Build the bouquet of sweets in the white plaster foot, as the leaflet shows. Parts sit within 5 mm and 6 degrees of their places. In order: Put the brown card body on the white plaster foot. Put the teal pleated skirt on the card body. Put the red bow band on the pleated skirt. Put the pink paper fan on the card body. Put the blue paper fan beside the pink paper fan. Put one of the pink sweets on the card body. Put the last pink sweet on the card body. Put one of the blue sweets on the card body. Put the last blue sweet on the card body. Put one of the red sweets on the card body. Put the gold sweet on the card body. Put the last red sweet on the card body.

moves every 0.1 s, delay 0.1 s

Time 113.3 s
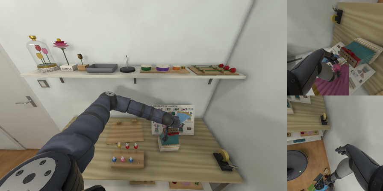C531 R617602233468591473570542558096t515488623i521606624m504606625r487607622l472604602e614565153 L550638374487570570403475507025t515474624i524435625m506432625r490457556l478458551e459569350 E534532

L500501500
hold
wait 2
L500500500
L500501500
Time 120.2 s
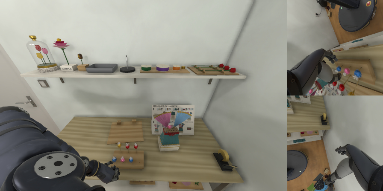C531 R617602233468591473570542558096t515488623i521606624m504606625r487607622l472604602e614566153 L456673322529565570442454567043t514482624i524424626m506424625r490460566l479461560e387561313 E534532

L508518520
L508519520
L507519520
L507518519
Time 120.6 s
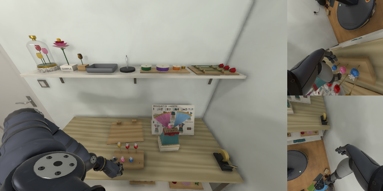C531 R617602233468591473570542558096t515488623i521606624m504606625r487607622l472604602e614566153 L460681330529565570442454567043t514482624i524424626m506424625r490460566l479461560e392568319 E534532

L506516516
L505513513
L503509510
L502506507
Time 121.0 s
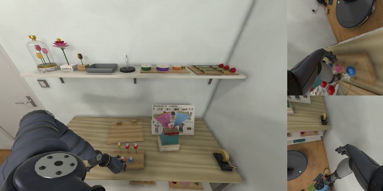C531 R617602233468591473570542558096t515488623i521606624m504606625r487607622l472604602e614566153 L463687337529565570442454567043t514482624i524424626m506424625r490460566l479461560e397574323 E534532

L501503504
hold
L500501500
hold
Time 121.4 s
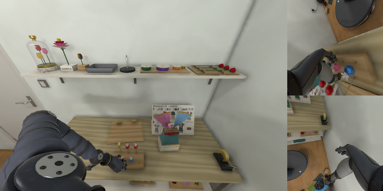C531 R617602233468591473570542558096t515488623i521606624m504606625r487607622l472604602e614566153 L463689338529565570442454567043t514482624i524424626m506424625r490460566l479461560e398575324 E534532

L500500500
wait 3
Lt501495500i500505500m500505500
hold
Lt500495500i500505500m500505500
Lt500496500i500506500m500505500
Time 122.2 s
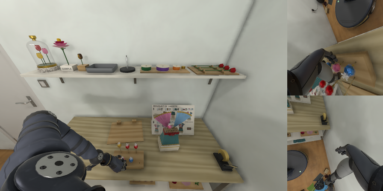C531 R617602233468591473570542558096t515488623i521606624m504606625r487607622l472604602e614566153 L463689338529565570442454567036t515479624i524428626m506428625r490460566l479461560e398575324 E534532

Lt500496500i500506500m500505500
Lt500499500i500506500m500502500
Lt500501500i500506500m500500499
Lt500496499i500502499m500503499
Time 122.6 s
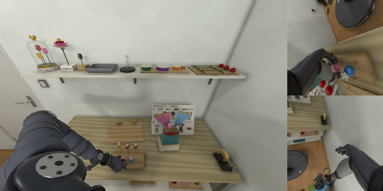C531 R617602233468591473570542558096t515488623i521606624m504606625r487607622l472604602e614566153 L463689339529565570442454567029t515477625i524434626m506431626r490460566l479461560e398575324 E534532

Lt501487497i499504498m500506498r500500498l500500498
Lt501485497i499504498m500507498r500500497l501500497
L500499500t501485497i499506499m500507498
L500498500t501485496i499507498m500508497r500500497l501499497
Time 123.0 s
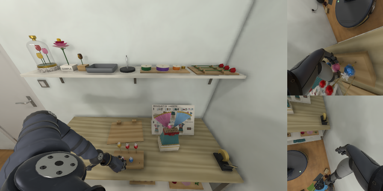C531 R617602233468591473570542558096t515488623i521606624m504606625r487607622l472604602e614566153 L463689339529565570442454567027t515475624i524435625m506432625r490460564l479461558e398575324 E534532

L500494500i499508498r500500497
L500489500l500500498
L500481500r500500497l500500498
L500473500
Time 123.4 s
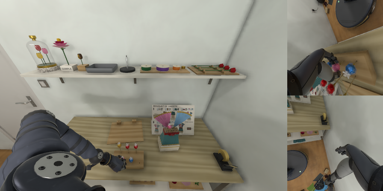C531 R617602233468591473570542558096t515488623i521606624m504606625r487607622l472604602e614566153 L463686338529565570442454567026t516475624i524435625m506432625r490460561l479460555e397573323 E534532

L500471501500499501500t500486497r500499497l500499498
L503475501501498502500
L505478502501498502500l500499498
L505478502501497503500i499507498r499499498
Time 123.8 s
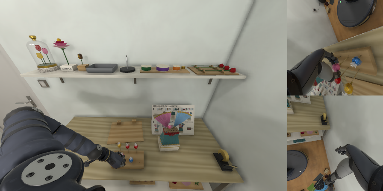C531 R617602233468591473570542558096t515488623i521606624m504606625r487607622l472604602e614566153 L464675339527565571441453566026t515475624i524435625m506432625r490459558l479459552e392566319 E534532

L512471504502494505500l500499499
L521464504503491508500r500499499
L531461505503490509500
L538463505503489509500t502484496r500498499
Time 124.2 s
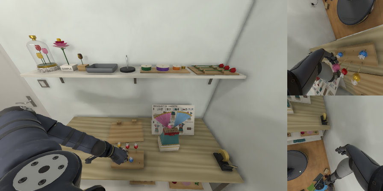C531 R617602233468591473570542558096t515488623i521606624m504606625r487607622l472604602e614566153 L469663340516565575440446559026t515475624i524435625m506432625r490458556l478458551e390564317 E534532

L544467506503489508500t502482495i499508498m500509497
L548471507503490507500t502480494i498509497m500511496
L550474507503490506500t502482495m500510497
L551477507503490505500t502486497i499507498m500508498
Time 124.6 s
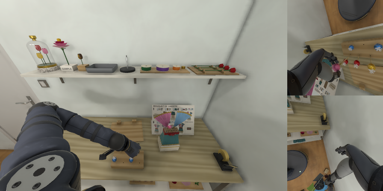C531 R617602233468591473570542558096t515488623i521606624m504606625r487607622l472604602e614566153 L486648342497562578438437548026t515474624i524435625m506432625r490457556l478458551e404569331 E534532

L552479507503491504500
L553481507503492503500m499508497
L553484508502492502500
L553486509502492501500t501484496m499509497
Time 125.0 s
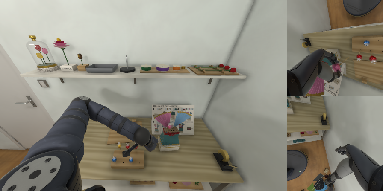C531 R617602233468591473570542558096t515488623i521606624m504606625r487607622l472604602e614566153 L508639345482558579437432536026t515475624i524435625m506432625r490457556l478458551e433572346 E534532

L554487510502493500500t501482495i498508498m500509497
L554488511502493499500t502480494i498509497m500510496
L553490513502492499500t502479494i498510497m500511496
L552491516502492498500
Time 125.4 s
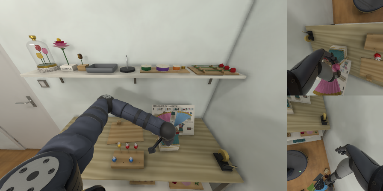C531 R617602233468591473570542558096t515488623i521606624m504606625r487607622l472604602e614566153 L531633349473556578434430527026t515474624i524435625m506432625r490457556l478458551e458573349 E534532

L551493520501492497500
L549495524500492496500
L543498529500492495500e535499491
L536500532500491493500e529500491
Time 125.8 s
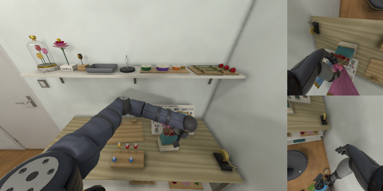C531 R617602233468591473570542558096t515488623i521606624m504606625r487607622l472604602e614566153 L553630356464556574429432517025t515474624i524435625m506433625r490457556l478458551e479573346 E534532

L526501530500493493500e520503493
L516503524500495495500e511503495
L507502516501497496500
L501501508
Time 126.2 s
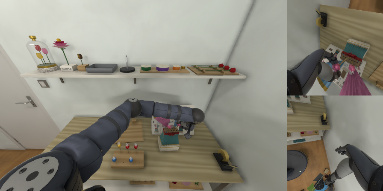C531 R617602233468591473570542558096t515488623i521606624m504606625r487607622l472604602e614566153 L565631368460560569422438509025t515474624i524435625m506433625r490457556l478458551e489574342 E534532

L499501503500500499500t501482495i499509497m500510496
Lt501486497i499507498m500508497
L500500501
hold
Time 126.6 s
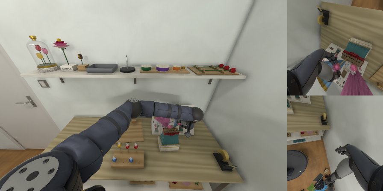C531 R617602233468591473570542558096t515488623i521606624m504606625r487607622l472604602e614566153 L566631370461561569421440508026t515475624i524435625m506433625r490457556l478458551e489574342 E534532

Li499506498
hold
hold
hold
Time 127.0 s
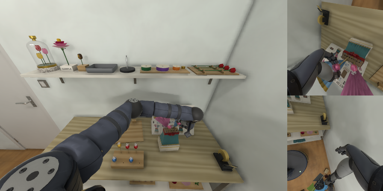C531 R617602233468591473570542558096t515488623i521606624m504606625r487607622l472604602e614566153 L566631370461561569421440508026t515475624i524435625m506433625r490457556l478458551e489574342 E534532

L500501501
L499502503501500499500
L499504506
L498506508502500499500
L498508509502500498500
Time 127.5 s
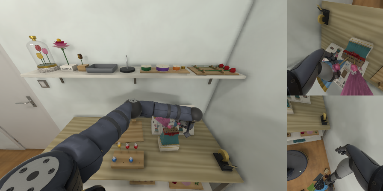C531 R617602233468591473570542558096t515488623i521606624m504606625r487607622l472604602e614566153 L566632371461560570420440508026t515475624i524435625m506433625r490457556l478458551e488575342 E534532

L498509507
L498510504501500499500
L498510502
L498511500
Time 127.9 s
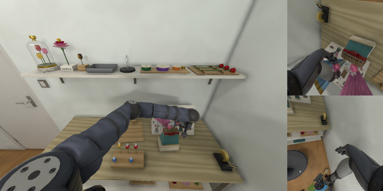C531 R617602233468591473570542558096t515488623i521606624m504606625r487607622l472604602e614566153 L565636374463560571419442506026t515475624i524435625m506433625r490457556l478458551e487577342 E534532

L498512500
L498513499
L498512500
L498511500
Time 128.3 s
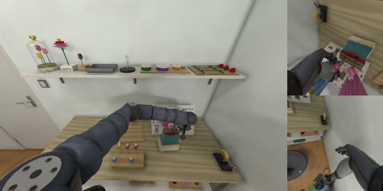C531 R617602233468591473570542558096t515488623i521606624m504606625r487607622l472604602e614566153 L564641374463560571419442506026t515475624i524435625m506433625r490457556l478458551e487579342 E534532

L498508500
L499506499
hold
L500501500
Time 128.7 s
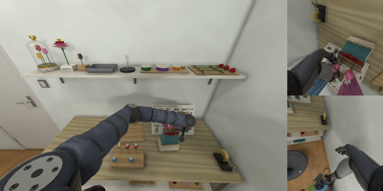C531 R617602233468591473570542558096t515488623i521606624m504606625r487607622l472604602e614566153 L563645374463560571419442506026t515475624i524435625m506433625r490457556l478458551e486581342 E534532

L500500500
hold
hold
hold
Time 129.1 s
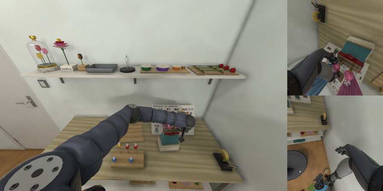C531 R617602233468591473570542558096t515488623i521606624m504606625r487607622l472604602e614566153 L564645374463560571419442506026t515475624i524435625m506433625r490457556l478458551e487582341 E534532

Lt500492498i499503499m500505498
Lt500499500i500501500m500501500
Lt500501500i500499500m500499500
Lt500502500i500497500m500497500
Lt500503500i500496500m500496500
hold
Lt500501500i500497500m500499500r500501502l500501501
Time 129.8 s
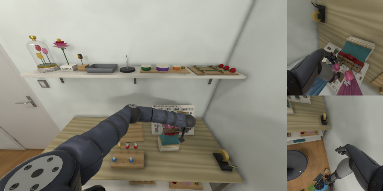C531 R617602233468591473570542558096t515488623i521606624m504606625r487607622l472604602e614566153 L564645374463560571419442506033t515478625i524431625m506429625r490457556l478458551e487582341 E534532

Li500498500r500504504l501503503
Li500498500r500501505l501502505
Lr500501503l500501503
Lr500499504l500500502
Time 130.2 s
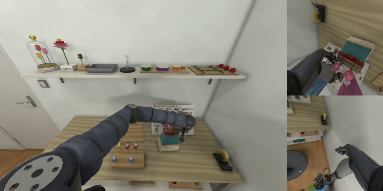C531 R617602233468591473570542558096t515488623i521606624m504606625r487607622l472604602e614566153 L564645374463560571419442506035t515479624i524429625m506428625r490459560l479461555e487582341 E534532

Lr500500504l500500502
hold
L500499500t500501500i500498500m500499500l500500502
L500498499r500500502
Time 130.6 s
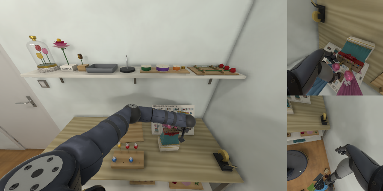C531 R617602233468591473570542558096t515488623i521606624m504606625r487607622l472604602e614566153 L564645374463560571419442506036t515479624i524428625m506428625r490459564l478461557e487582341 E534532

L502496496l501500502
L504494492r500501501
L504491485
L502489478501499499500
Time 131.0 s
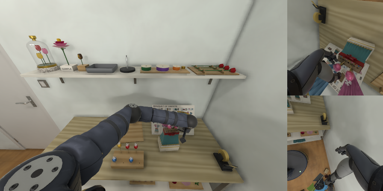C531 R617602233468591473570542558096t515488623i521606624m504606625r487607622l472604602e614566153 L565643372463560571419442506038t515479624i524427625m506427625r490459566l479461559e487581341 E534532

L496492473502497498500e495495503
L485499469504496497500
L474506467505495496500
L466512467504494495500
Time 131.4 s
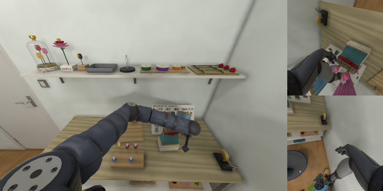C531 R617602233468591473570542558096t515488623i521606624m504606625r487607622l472604602e614566153 L561641360462558572416445501038t515480624i524426625m506427625r490460566l479461559e485580343 E534532

L461517469504494496500
L459519471504495497500
L459521473504495497500e477514500
L458521474504496497500e477514499
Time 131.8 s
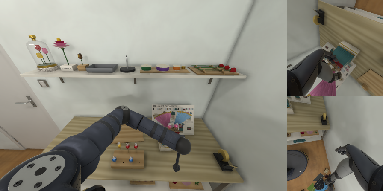C531 R617602233468591473570542558096t515488623i521606624m504606625r487607622l472604602e614566153 L544648347461556573413451491038t515480624i524426625m506427625r490460566l479461559e475586344 E534532

L458522475504496497500e477516497
L457522475503496497500e477518495
L457522476503496498500e478517494
L457522476503496498500
